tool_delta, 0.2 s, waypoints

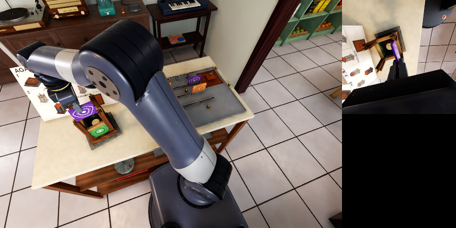R -360 482 340, -4 100 -2, 55 1 -83, 4. Base. Camera 757, 0 84 55, 100 0 0

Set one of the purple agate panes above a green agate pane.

R500500525500500500496 B500500500
